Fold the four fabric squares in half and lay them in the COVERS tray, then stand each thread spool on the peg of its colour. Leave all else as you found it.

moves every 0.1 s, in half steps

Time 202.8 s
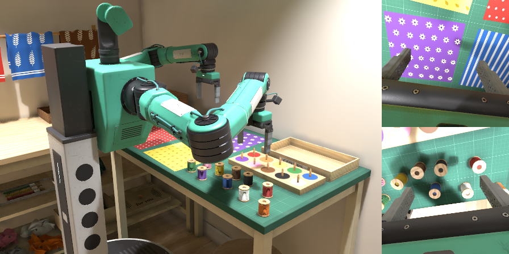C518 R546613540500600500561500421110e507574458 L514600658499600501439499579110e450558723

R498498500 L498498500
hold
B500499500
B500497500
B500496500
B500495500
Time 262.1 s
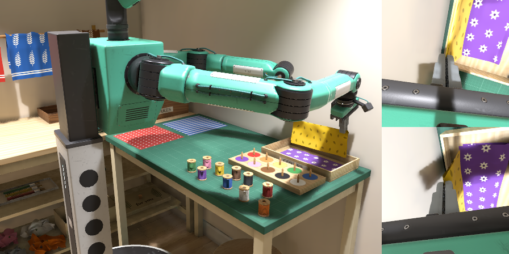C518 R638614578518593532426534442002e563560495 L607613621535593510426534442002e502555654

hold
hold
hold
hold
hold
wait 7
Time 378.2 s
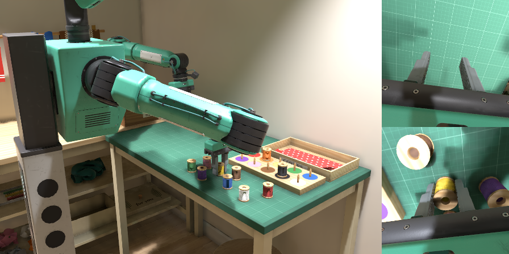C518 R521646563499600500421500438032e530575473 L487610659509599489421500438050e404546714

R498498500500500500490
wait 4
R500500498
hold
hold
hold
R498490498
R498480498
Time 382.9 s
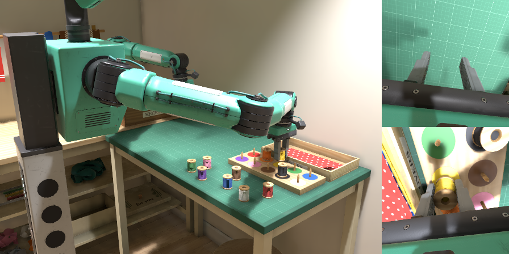C518 R578636569500600500421500438032e536569488 L487610659509599489421500438050e404546714

R498510500
R498508500
R498506500
R496508500
R496508500
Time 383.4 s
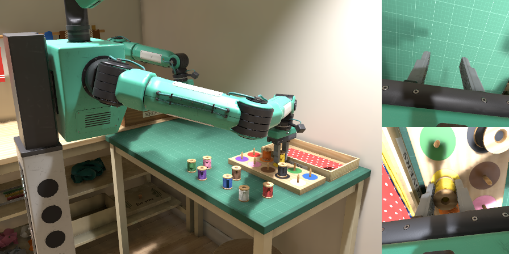C518 R578639569500600500421500438032e536570488 L487610659509599489421500438050e404546714

R498508500
R498508500
R498508500
R498508498
hold
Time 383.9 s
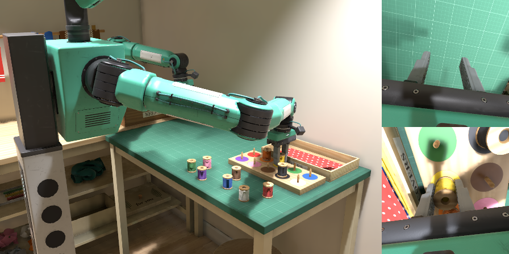C518 R578641569500600501421500438032e536571488 L487610659509599489421500438050e404546714

R498498500
hold
hold
R498498498
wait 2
R498498500500500500515
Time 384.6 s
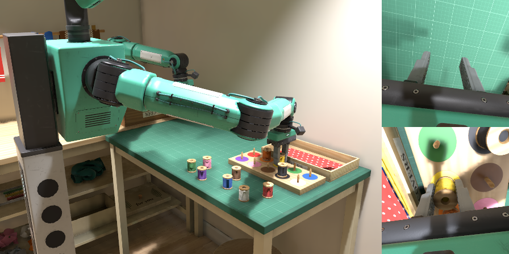C518 R578641569500600500421500438032e536571488 L487610659509599489421500438050e404546714

hold
hold
hold
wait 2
R498490498
R498482498
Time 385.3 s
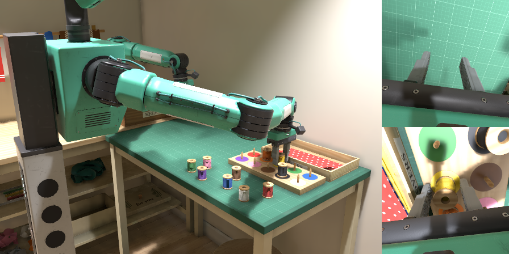C518 R578640569500600500421500438047e536571488 L488610659509599489421500438050e404546714

R498470500
R496462500
R494452500
R488450495498502502500
R467458487
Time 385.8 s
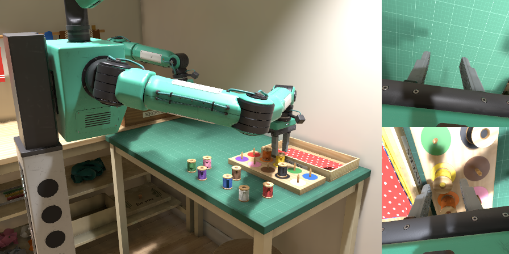C518 R576629568499600500421499439047e536567487 L487610659509599489421500438050e404546714

R446472478500500500500
R434486475
R430496472
R430502474
R430504474
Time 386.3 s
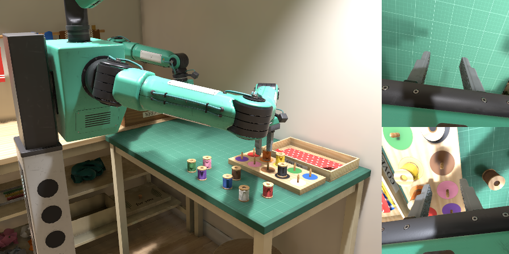C518 R559627562500600500421500439047e533566475 L487610659509599489421500438050e404546714

R430506476
R430506474
R430510474
R432516476
R437526479
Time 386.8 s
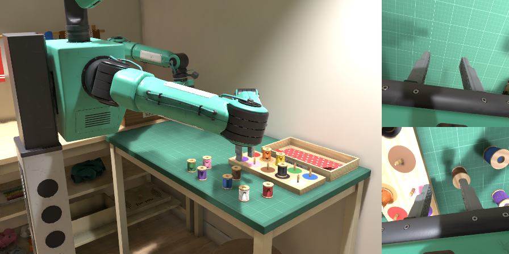C518 R541630555500600500421500439047e528567466 L487610659509599489421500438050e404546714

R447538480
R465546487e495510494
R484550495
R496546500
R498538500
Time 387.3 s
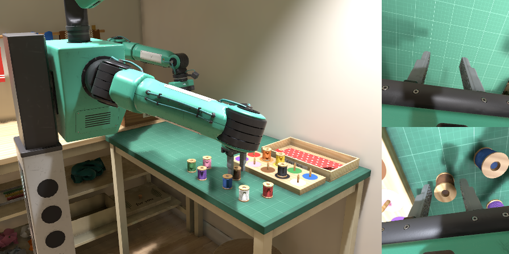C518 R535643553499600500421499439047e526570463 L488610659509599489421500438050e404546714

R498526500
R498518498
R498508500
hold
hold
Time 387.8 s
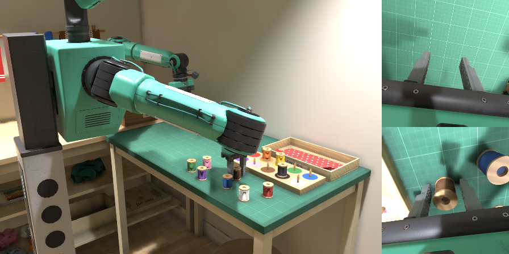C518 R535646553499600500421499439047e526572464 L488610659509599489421500438050e404546714

R498498500500500500477
hold
hold
hold
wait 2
R498488500
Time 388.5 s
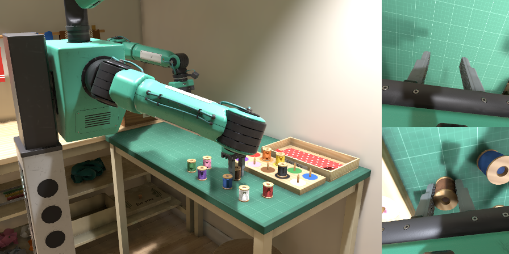C518 R535646553499600500421499439033e526572464 L488610659509599489421500438050e404546714

R498478500
R498466500
R500456500
R512446501
R526444504500500498500
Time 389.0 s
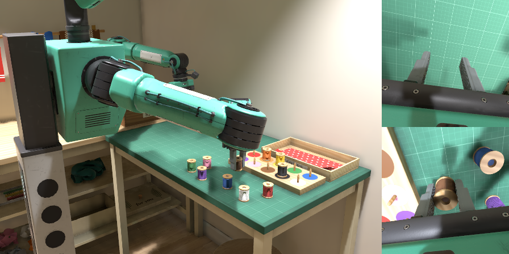C518 R537636553499600500421499439033e526569463 L487610659509599489421500438050e404546714

R540446507
R549456510500500500500
R557470511
R561484511
R563492511
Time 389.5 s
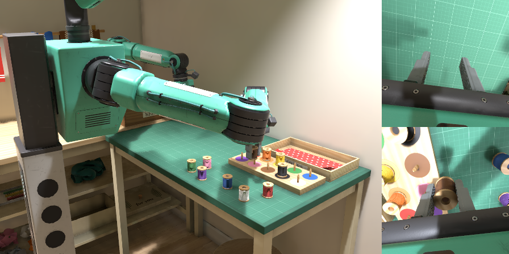C518 R552628556499600500421499439033e529566467 L488610659509599490421500438050e404546714

R563498511e514496527
R553508510
R542514507
R528516506
R518512503
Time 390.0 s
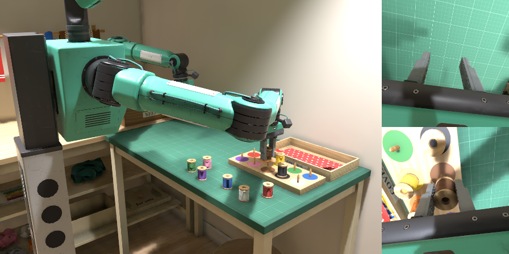C518 R564631558499600500421500439033e532566472 L488610659509599489421500438050e404546714

R508506501
hold
hold
hold
R498502502
R498506502
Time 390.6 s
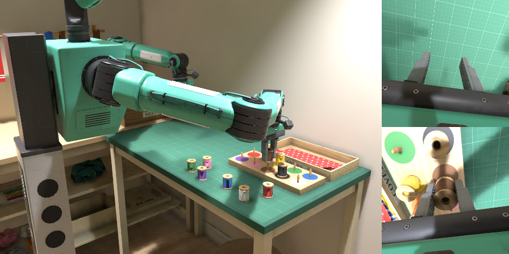C518 R565632558500600500421500439033e532567473 L487610659509599489421500438050e404546714

R498508500
R498508500
R498508500
R496508500
R498508500
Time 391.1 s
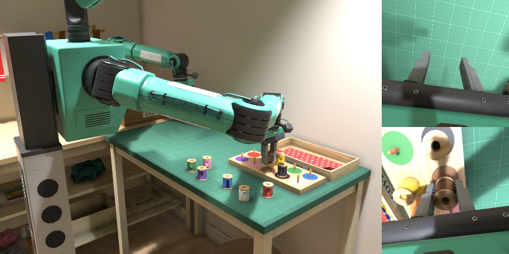C518 R564635558500600500421500439033e532568473 L488610659509599489421500438050e404546714

R498508500
R498508500
R498508500
R498508500
R498508500
